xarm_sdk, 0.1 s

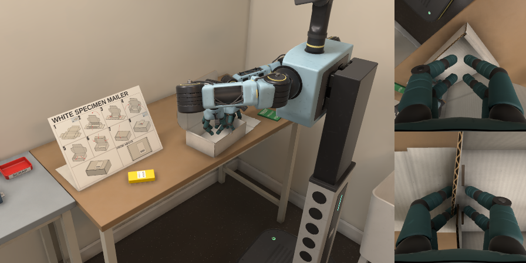R 422 -79 18, -13 0 -99, 2 100 0, 15, tips 19 -16 131, 19 15 131, -19 13 129, -19 -12 129. L 380 131 119, 8 -20 -98, 70 71 -9, 9, tips 18 13 131, 19 -12 130, -19 -12 131, -19 12 131. Base. Camera -428 1284 991, 52 -67 -53, -78 -62 1
right.set_servo_cartesian([422.0, -79.1, 18.5, -179.9, -7.7, 179.0])
right.set_gripper_position(114)
right.move_thumb(18.9, -15.9, 130.8)
right.move_index(18.6, 15.3, 130.6)
right.move_middle(-18.6, 13.3, 128.7)
right.move_ring(-18.6, -12.3, 128.7)
left.set_servo_cartesian([379.6, 130.7, 118.6, -174.9, 11.1, 136.4])
left.set_gripper_position(69)
left.move_thumb(18.5, 13.0, 130.7)
left.move_index(18.6, -12.3, 130.4)
left.move_middle(-18.6, -12.3, 130.8)
left.move_ring(-18.6, 12.2, 130.6)
base.move(0.0, 0.0, 0.0)

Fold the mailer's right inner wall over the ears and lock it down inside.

right.set_servo_cartesian([421.0, -80.0, 14.0, -179.6, -8.4, 178.9])
right.set_gripper_position(107)
right.move_thumb(18.9, -15.7, 130.9)
right.move_index(18.6, 14.9, 130.7)
right.move_middle(-18.6, 17.3, 130.6)
right.move_ring(-18.6, -16.0, 130.7)
left.set_servo_cartesian([370.7, 126.6, 115.6, -175.9, 11.2, 124.5])
left.set_gripper_position(89)
left.move_thumb(18.5, 13.9, 131.1)
left.move_index(18.6, -14.2, 131.2)
left.move_middle(-18.6, -14.2, 131.6)
left.move_ring(-18.6, 14.1, 131.2)
